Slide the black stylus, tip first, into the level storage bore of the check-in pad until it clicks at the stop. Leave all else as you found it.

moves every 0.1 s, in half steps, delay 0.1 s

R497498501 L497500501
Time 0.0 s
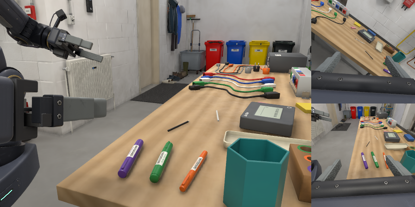C517 R472523322536527589593492465110e388460272 L456517440595529485498459409110e391454387

L506502502
L517506505499500502491
R500500500 L539512510496502505500
L561520513495502509493
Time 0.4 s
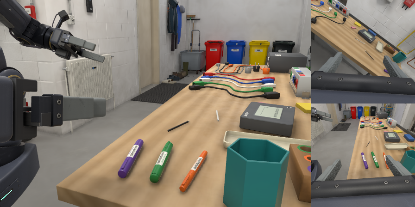C517 R472523322536527589593492465110e388460272 L459518440594530485498459409101e391453388

L583524509495502511500
L597526503493500510492
L602526494495498511500e510496568
L603526486495496511492e515498567
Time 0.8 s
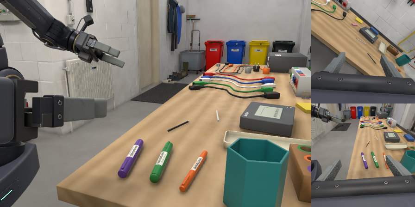C517 R472523322536527589593492465110e388460272 L477523442592536482500455411086e391452400

L601526477496494513500e515500565
L597526469496492513491e517504568
L594526460497490516500
L586528453498486520492
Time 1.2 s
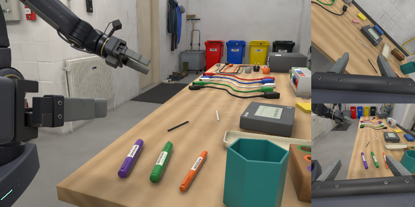C517 R472523322536527589593492465110e388460272 L498529436588544484508452412069e394452414

L570526449499484523500
L558524447501482523492
L543522448503480524500
L528520450502478526492
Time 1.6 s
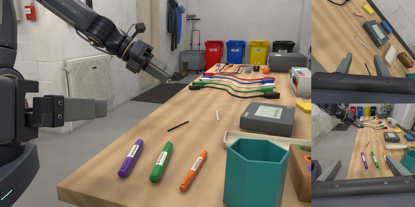C517 R472523322536527589593492465110e388460272 L512535426582557493525455414053e400455430

L515522450504478528500
L508522454506478529493
L502526454505478531500
L497528457504478533494
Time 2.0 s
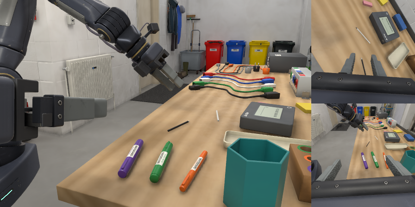C517 R472523322536527589593492465110e388460272 L516540416569572507546464419038e411461444

L492532458506478533500
L490534457509478532500
L485534454511480533500
L481534452513482533500
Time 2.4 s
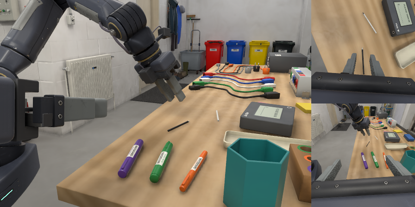C517 R472523322536527589593492465110e388460272 L515547407548585520564481426032e430470447

L483528461513484527500
L486520471511488518500
L491510482507494511500
L494502492503498505500
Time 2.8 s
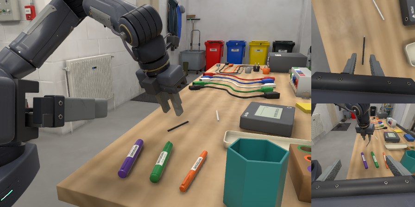C517 R472523322536527589593492465110e388460272 L512552399531590531573498432032e446477441

L496500499
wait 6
L497498501
hold
hold
L498500499500500500496
L501508503
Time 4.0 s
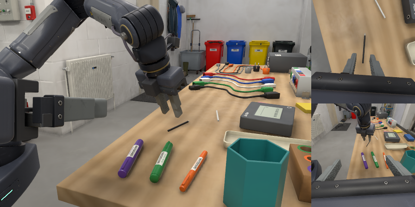C517 R472523322536527589593492465110e388460272 L511552399529590531574500432032e448478440

L503520503500498500488
L506534506
L506542506
L503536505502500501500
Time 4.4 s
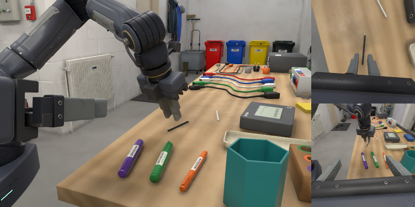C517 R472523322536527589593492465110e388460272 L512556399529590531574500433020e450479440

L499524502
hold
hold
hold
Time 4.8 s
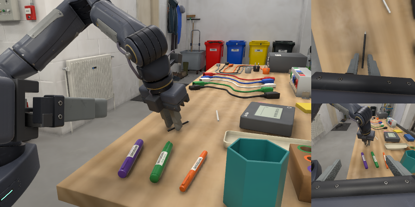C517 R472523322536527589593492465110e388460272 L513562400528590532574501433020e452481439

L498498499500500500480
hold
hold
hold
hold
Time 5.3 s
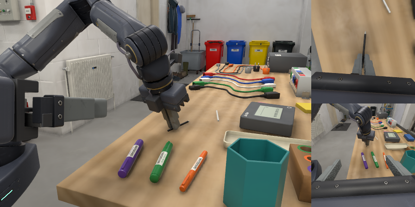C517 R472523322536527589593492465110e388460272 L513562400528590532574501433004e452481439

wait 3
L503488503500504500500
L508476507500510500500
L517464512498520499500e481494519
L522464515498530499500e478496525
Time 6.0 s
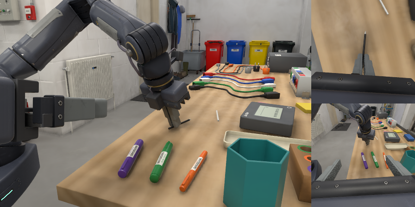C517 R472523322536527589593492465110e388460272 L514560400529590531572501431004e451481440

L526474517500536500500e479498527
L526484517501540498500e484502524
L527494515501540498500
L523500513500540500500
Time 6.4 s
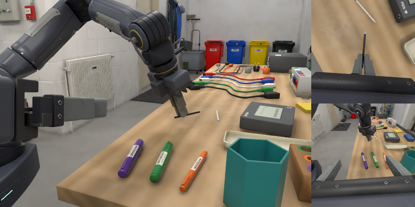C517 R472523322536527589593492465110e388460272 L519554403536590523553500415005e447480445

L524500512498540499500
L523500513498540499500
L521502513500538500500
L521502513500538500500
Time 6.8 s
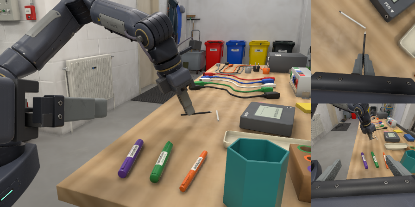C517 R472523322536527589593492465110e388460272 L524555406541590512527500404004e444482450

L521500513501540498500
L521500513499540497500
L521500513498540499500
L521502513500540500500
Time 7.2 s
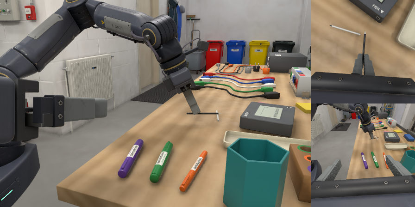C517 R472523322536527589593492465110e388460272 L529555409543590500500500400004e443486456

L521502513500540500500
L522502511500538500500
L522502509500540500500e516548522
L522504505501538498500
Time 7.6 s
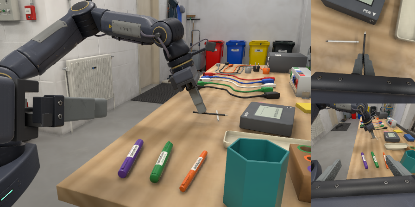C517 R472523322536527589593492465110e388460272 L534556411541590488472499404004e444493461

L519506500501530498500
L516506495500520500500
L510502495500512500500
L503500497
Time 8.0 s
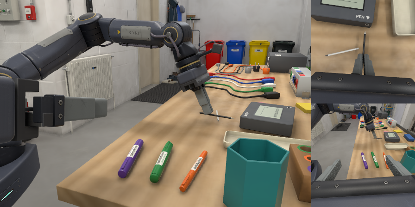C517 R472523322536527589593492465110e388460272 L538557411538590479452500412004e448500463

hold
hold
hold
L503498497499502497500
L511496493497502495500
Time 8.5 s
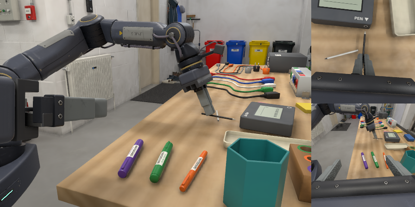C517 R472523322536527589593492465110e388460272 L539557411537590478450500413004e449501463

L516496490
L516496488
L516498488
L518498489
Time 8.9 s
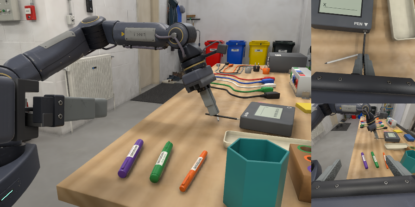C517 R472523322536527589593492465110e388460272 L542557409539589477449500414004e451502461

L523498486
L527498481
L529500480
L529498482
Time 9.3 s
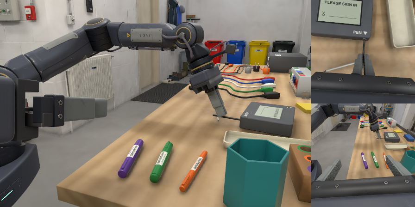C517 R472523322536527589593492465110e388460272 L547557407539589477449500414004e455504458

L526498485
L521498488500500500512
L511498491
hold
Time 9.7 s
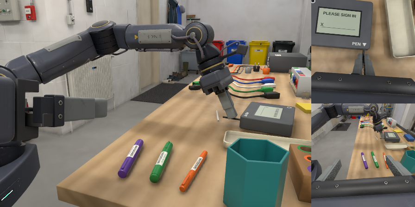C517 R472523322536527589593492465110e388460272 L553557403539589477449500414004e460506453

hold
hold
L490500505
L482502511
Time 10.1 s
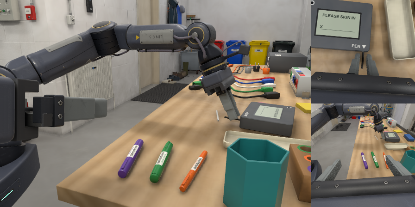C517 R472523322536527589593492465110e388460272 L553557403539589477449500414016e461507452

L467508517501500503500
L460510521
L462510520501500503500
L472506515501500503500
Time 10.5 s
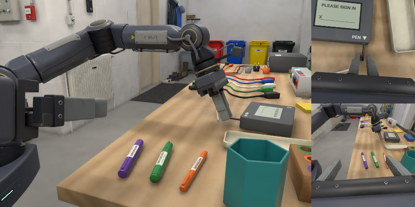C517 R472523322536527589593492465110e388460272 L548559406538590477449500414016e457505457

L486502506
hold
hold
L498498499500500500484
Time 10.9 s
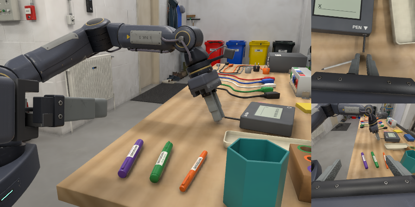C517 R472523322536527589593492465110e388460272 L544560408537590478449500414016e454504459

hold
hold
hold
hold
hold
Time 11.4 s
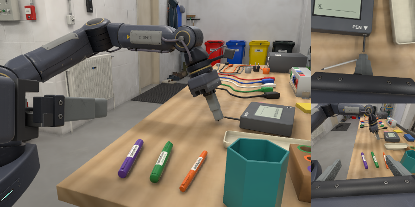C517 R472523322536527589593492465110e388460272 L544560408537590478449499414000e454504459

L500498500
L508498494
L518498489
L526498483
L529498482
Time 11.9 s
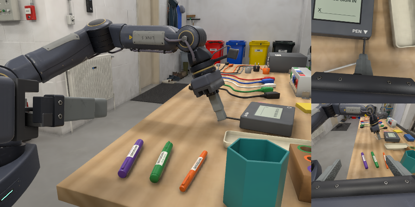C517 R472523322536527589593492465110e388460272 L547560407537590478449499414000e456505457

L524498484
L516498488
L511498493
L508498494
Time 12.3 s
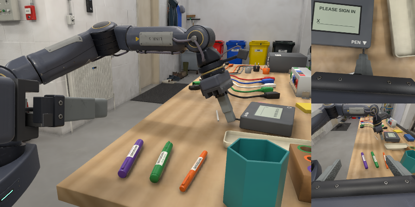C517 R472523322536527589593492465110e388460272 L552560404536590478449499414000e460507453

hold
hold
hold
L491494503
L480490511501500498515
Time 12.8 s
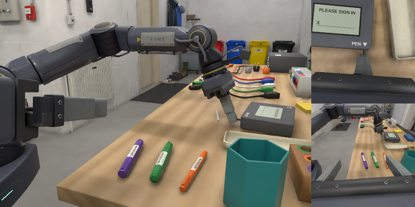C517 R472523322536527589593492465110e388460272 L553560403536591478449499414000e461507452

L465474518
L457454524500500500540
L454430526500500500540
L457416524500500500540
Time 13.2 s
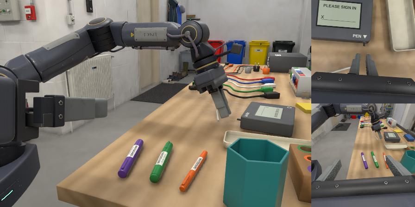C517 R472523322536527589593492465110e388460272 L547555406537590478449500414021e456503456

L462414520500500500537
L467426517499500502530
L477446512
L485466508
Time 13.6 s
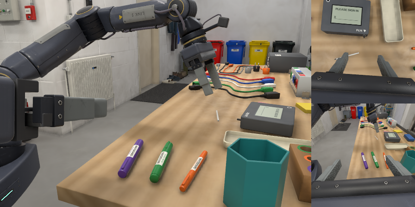C517 R472523322536527589593492465110e388460272 L539539411537590478449500414078e448494458

L492484504
hold
hold
hold
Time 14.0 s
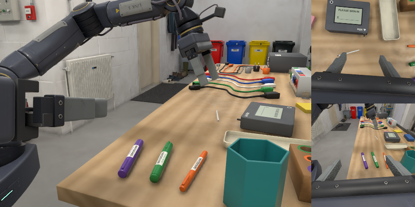C517 R472523322536527589593492465110e388460272 L538535412537590478450500414080e446492459

hold
hold
hold
hold
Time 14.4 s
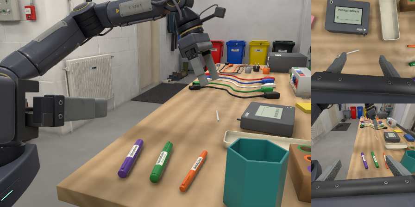C517 R472523322536527589593492465110e388460272 L538535412537590478449499414080e446492459

hold
hold
hold
hold
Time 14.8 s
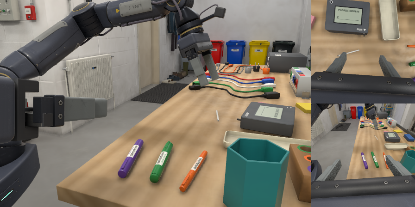C517 R472523322536527589593492465110e388460272 L538535412537590478449499414080e446492459

done
